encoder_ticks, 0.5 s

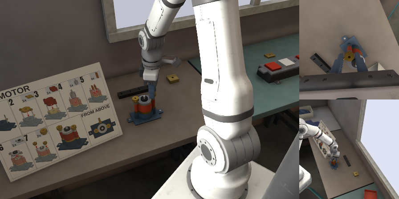R joints 24 17 127 0 35 124, 425 -164 115, 0 0 -100, -52 85 0, 31. Torso joints 496. Camera -44 389 698, 50 -57 -65, -77 -64 -3
2325,2241,3498,2049,2450,3460,31,496

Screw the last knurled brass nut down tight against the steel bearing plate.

2325,2242,3499,2052,2450,2713,31,496
